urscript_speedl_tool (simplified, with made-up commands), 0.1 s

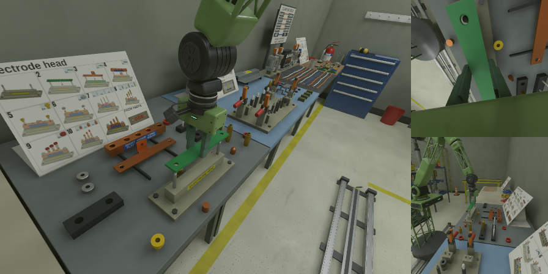R 14 323 414, 0 100 0, -79 0 61, 35. Base. Camera 446, 7 55 83, 99 -12 0

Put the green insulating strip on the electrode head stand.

speedl(in_tool([0.011, -0.002, 0.032, 0.00, 0.00, 0.00]), a=5)
rq_move(255)
set_base([0.000, 0.000, 0.00])
